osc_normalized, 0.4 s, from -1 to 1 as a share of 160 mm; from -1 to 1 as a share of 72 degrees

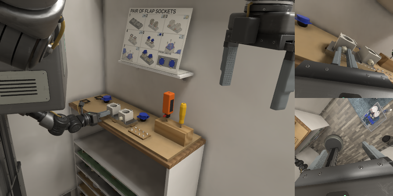R 441 -396 467, 0 0 -100, 0 -100 0, 110. L 313 440 57, 89 45 0, 44 -86 26, 17. Base. Camera 163 -661 570, 32 88 -35, 95 -32 5

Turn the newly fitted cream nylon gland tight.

[0.000, 0.000, 0.000, 0.000, 0.000, 0.000, -1.00, 0.000, 0.000, 0.000, 0.625, 0.318, -0.007, 1.00, 0.000, 0.000, 0.000]
